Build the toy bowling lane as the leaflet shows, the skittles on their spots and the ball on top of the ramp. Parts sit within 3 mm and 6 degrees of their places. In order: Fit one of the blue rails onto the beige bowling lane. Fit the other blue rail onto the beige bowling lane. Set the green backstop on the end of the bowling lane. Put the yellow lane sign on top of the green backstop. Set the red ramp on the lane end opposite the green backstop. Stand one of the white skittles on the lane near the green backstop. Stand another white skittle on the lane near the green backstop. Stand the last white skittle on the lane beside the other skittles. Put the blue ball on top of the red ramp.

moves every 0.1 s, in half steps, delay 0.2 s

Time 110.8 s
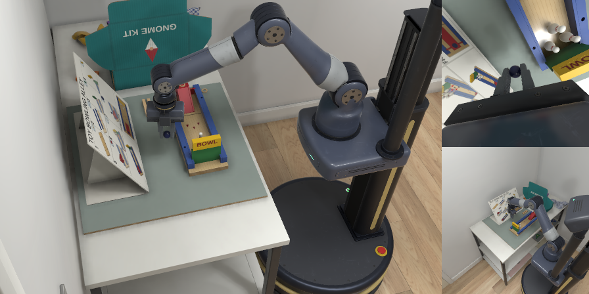C547 R463819563500600500600500501023e537722576

R511482602
R509482603
R512482603
R512484603
R511488602
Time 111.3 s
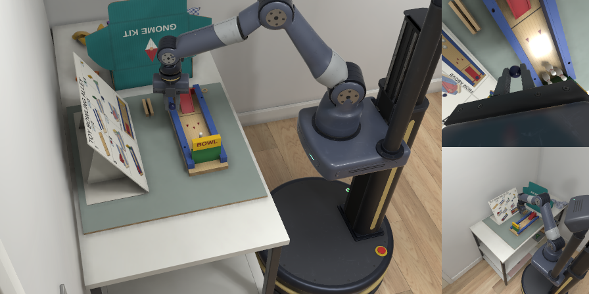C547 R465815590500600500600500501023e540717589

R511494602
R512502603
R513514601
R512530596
R512540583
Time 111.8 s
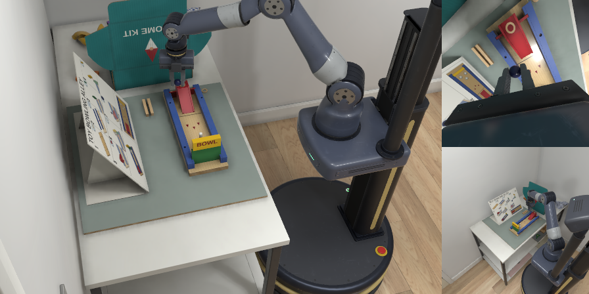C547 R468814618500600499600500501023e542717602

R509546557
R503540530
R503524510
hold
hold
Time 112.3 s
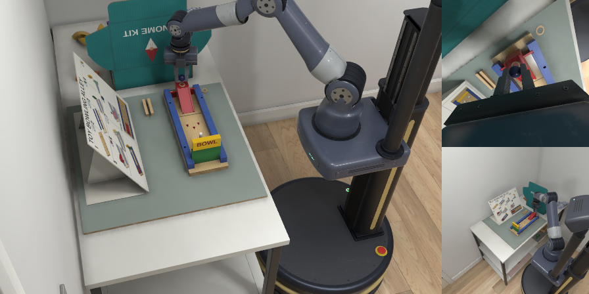C547 R469824634500600500600500501023e539722611

hold
hold
hold
R501500497
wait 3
R502504499
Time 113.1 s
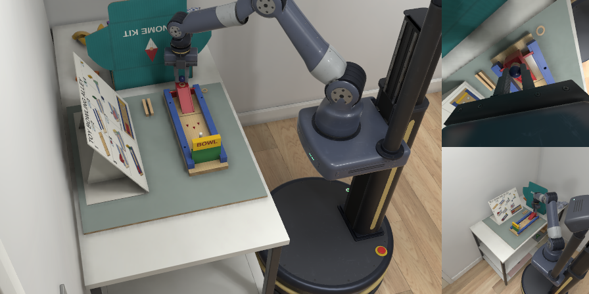C547 R470825634500600500600500501023e539723611

R502512499
R502514499
R502508499
R503504501
R503502501500500500511
hold
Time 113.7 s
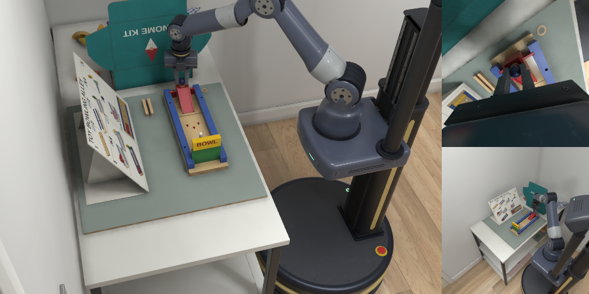C547 R470827634500600500600500501023e538724611

R502498499
hold
R502494499
R502478499
R502456499
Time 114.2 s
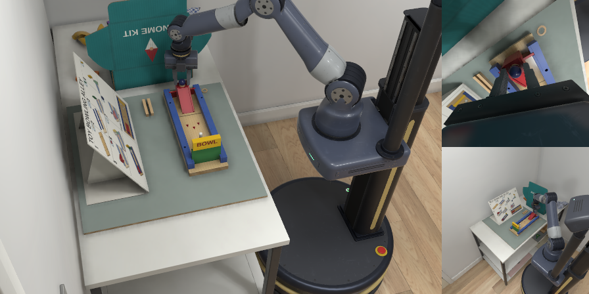C547 R470828634500600500600500501034e538724612

R504430500
R512416498
R535412492
R554420486
R554438486
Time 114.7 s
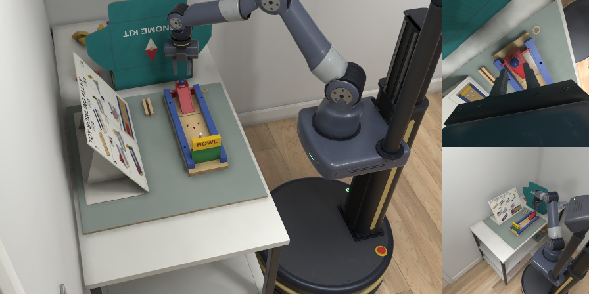C547 R471814634500600500600500501034e543718610

R543460490
R525482495
R510494497
hold
hold
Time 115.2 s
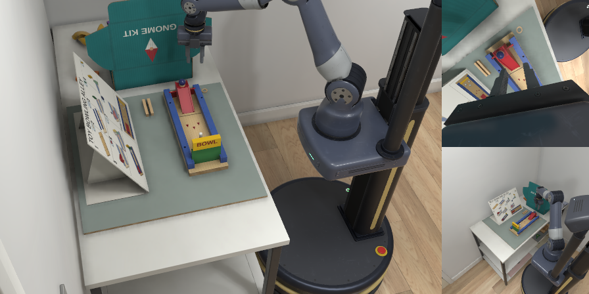C547 R482800631500600500600500501034e556708606

hold
hold
hold
hold
hold
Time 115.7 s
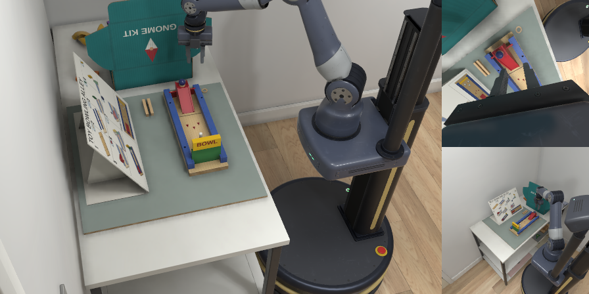C547 R482800631500600500600500501034e556708606

hold
hold
hold
hold
hold
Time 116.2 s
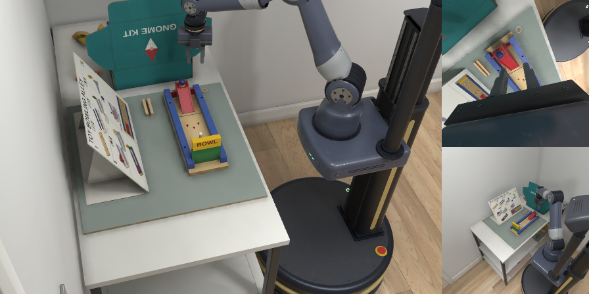C547 R482800631500600500600500501034e556708606

done
